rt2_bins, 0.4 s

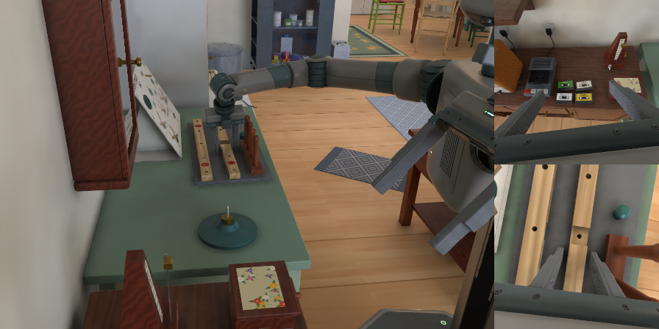R 682 -482 32, 0 -31 -95, -97 -21 7, 53. L 360 498 408, 65 20 -73, 31 -95 2, 128. Base. Camera 555 1034 743, 3 -89 -46, -100 -4 1

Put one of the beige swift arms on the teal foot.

0 128 128 128 128 128 128 230 128 128 128 128 128 128 0 128 128 128
